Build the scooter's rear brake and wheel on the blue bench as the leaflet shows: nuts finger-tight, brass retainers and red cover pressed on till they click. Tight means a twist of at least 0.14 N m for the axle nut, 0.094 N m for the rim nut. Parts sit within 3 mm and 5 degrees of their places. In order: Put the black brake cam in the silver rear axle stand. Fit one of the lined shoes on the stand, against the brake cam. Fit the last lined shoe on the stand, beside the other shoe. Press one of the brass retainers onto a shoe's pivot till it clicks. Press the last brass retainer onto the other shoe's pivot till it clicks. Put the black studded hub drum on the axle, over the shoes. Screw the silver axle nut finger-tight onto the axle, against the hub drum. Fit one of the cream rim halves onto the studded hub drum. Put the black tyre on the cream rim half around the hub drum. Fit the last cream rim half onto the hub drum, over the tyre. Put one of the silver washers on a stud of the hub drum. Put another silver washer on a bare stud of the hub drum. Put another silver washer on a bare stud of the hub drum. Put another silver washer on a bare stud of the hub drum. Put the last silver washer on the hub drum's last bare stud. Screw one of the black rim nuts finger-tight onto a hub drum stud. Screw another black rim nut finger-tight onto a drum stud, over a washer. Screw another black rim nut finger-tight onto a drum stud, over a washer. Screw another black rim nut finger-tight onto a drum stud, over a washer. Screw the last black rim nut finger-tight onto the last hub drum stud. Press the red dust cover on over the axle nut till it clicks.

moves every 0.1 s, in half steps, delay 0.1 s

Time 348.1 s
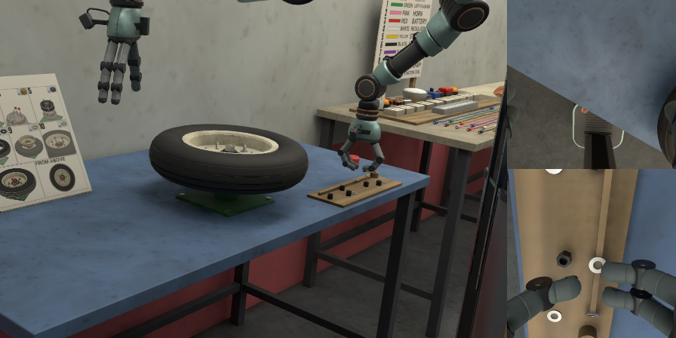C516 R586617699500600500414500551015t500483629i512516631m488516631e630500667 L446550556500600500515500599126t500575645i512426647m488426647e520491528

hold
hold
R500496496
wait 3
R502498498500492500500
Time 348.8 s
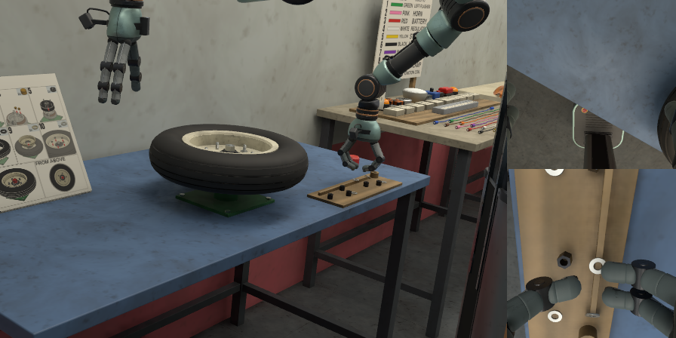C516 R586617699500600500414500551015t500483629i512516631m488516631e630500667 L446550556500600500515500599126t500575645i512426647m488426647e520491528

R502500500500480500500
R500500500502470500500
R500500498502466500500
R500502498500464500500
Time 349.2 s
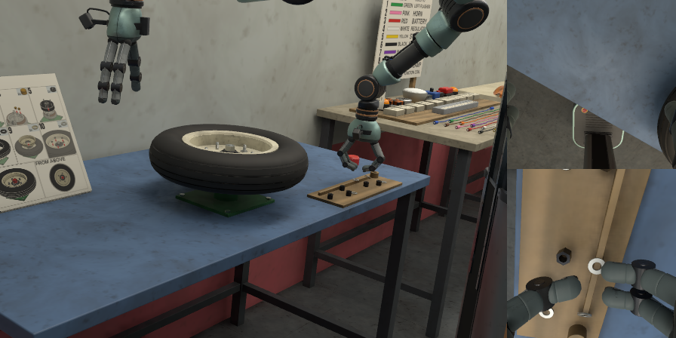C516 R586617699500600500406500535015t500483629i512516631m488516631e629500667 L446550556500600500515500599126t500575645i512426647m488426647e520491528

R500502498500462500500
R500502498500460500500
R500500498500460500500
R500500498500464500500
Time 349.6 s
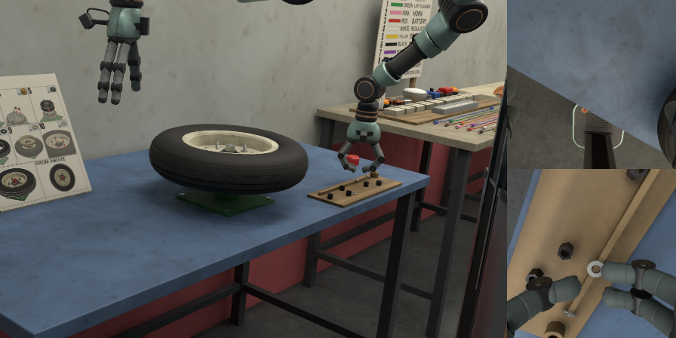C516 R586618699500600500400500507015t500483629i512516631m488516631e629501666 L446550556500600500515500599126t500575645i512426647m488426647e520491528

R500500498500462500500
R500502498500462500500
R500502500500462500500
R500500500500462500500
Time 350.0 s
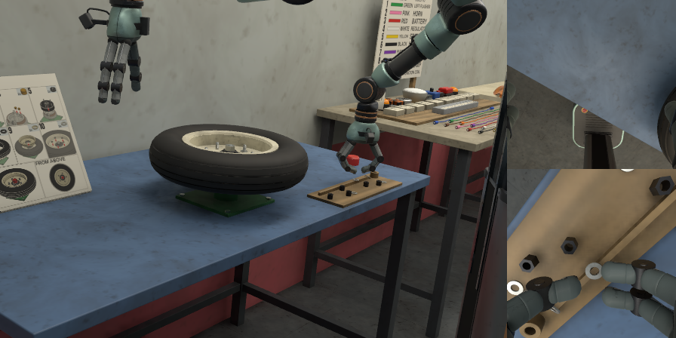C516 R585619699500600500402500480015t500483629i512516631m488516631e628502666 L446550556500600500515500599126t500575645i512426647m488426647e520491528

R502500500500462500500
R500500498500462500500
R500502498500462500500
R500500498500462500500
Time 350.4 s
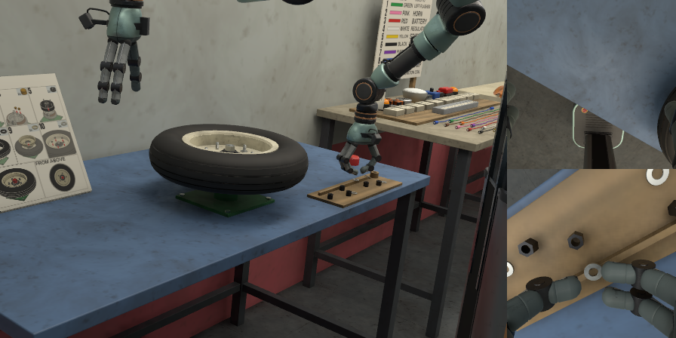C516 R585620699500600500411500454015t500483629i512516631m488516631e627503665 L446550556500600500515500599126t500575645i512426647m488426647e520491528

R500500500500462500500
R500500500502462502500
R500502498502462502500
R502502498500462500500
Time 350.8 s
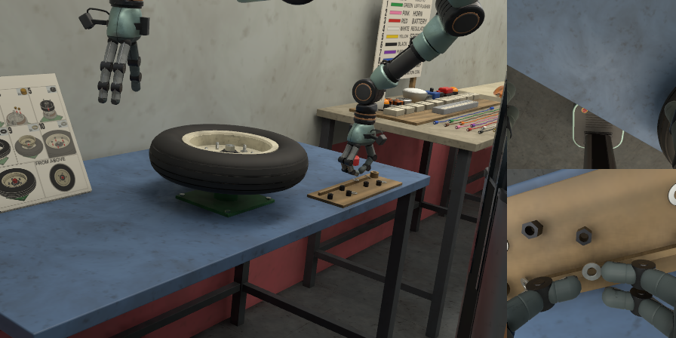C516 R585620700500600500427500432015t500483629i512516631m488516631e627503665 L446550556500600500515500599126t500575645i512426647m488426647e520491528

R500502500500462500500
R500500498500462500500
R500500498500464500500
R500500498500468500500
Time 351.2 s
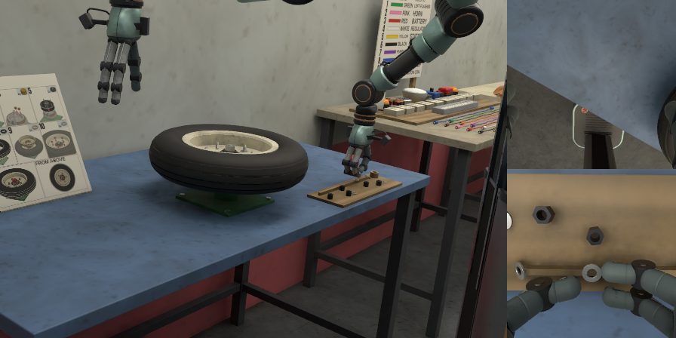C516 R585621700500600500448500415015t500483629i512516631m488516631e626504665 L446550556500600500515500599126t500575645i512426647m488426647e520491528

R500502498500476500500
R500510498500486500500
R502518498
R502514498
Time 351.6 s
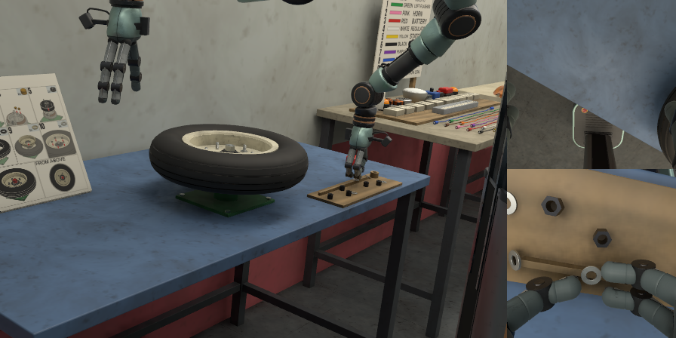C516 R585623700500600500458500409015t500483629i512516631m488516631e624506663 L446550556500600500515500599126t500575645i512426647m488426647e520491528

R500506498
hold
Rt500505500i500496500m500496500
Rt500506500i500495500m500495500
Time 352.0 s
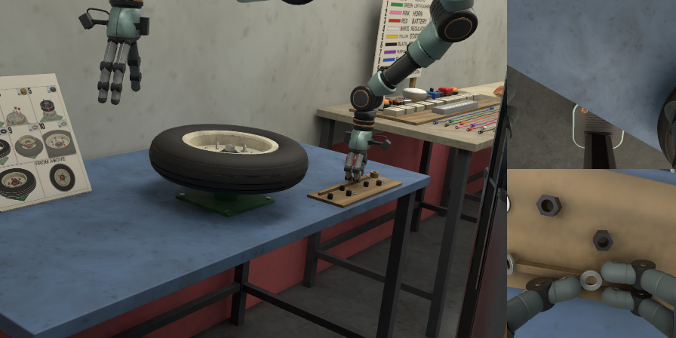C516 R584624700500600500458500409014t500484629i512515631m488515631e623507663 L446550556500600500515500599126t500575645i512426647m488426647e520491528

Ri500495500m500495500
Rt500504500i500495500m500495500
Rt500500499i500499499m500499499
Rt500502498i500497498m500498498
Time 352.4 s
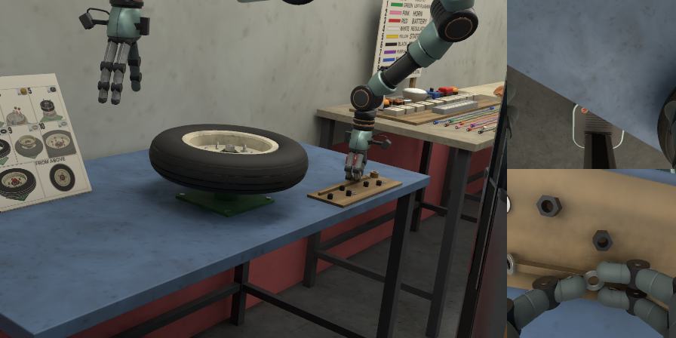C516 R584624700500600500458500409008t500487630i512512632m488512632e623507663 L446550556500600500515500599126t500575645i512426647m488426647e520491528

Rt500504496i500496497m500496497
hold
Rt500505497
hold
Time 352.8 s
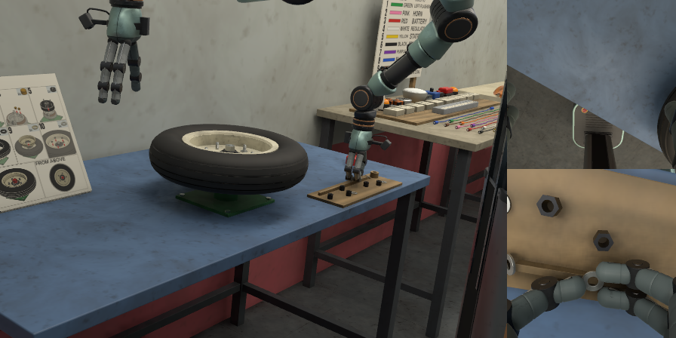C516 R584625700500600500458500409008t500487629i512512631m488512631e623507663 L446550556500600500515500599126t500575645i512426647m488426647e520491528

hold
R502490498502502500500
R500482498
R489470493500502500500
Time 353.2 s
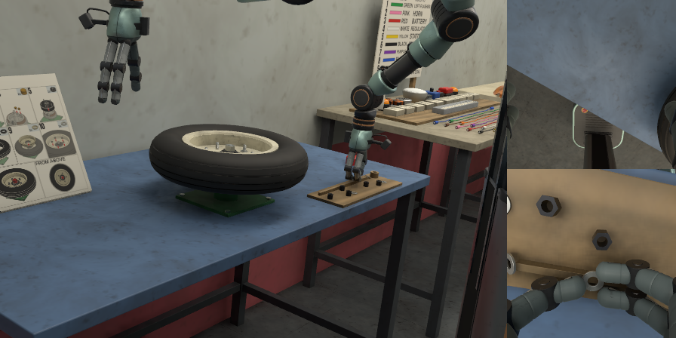C516 R584623700500600501457501410008t500487629i512512631m488512631e625506663 L446550556500600500515500599126t500575645i512426647m488426647e520491528

R471462485500504500500
R448450475500508500500
R425440465500510500500
R415434460500512500500
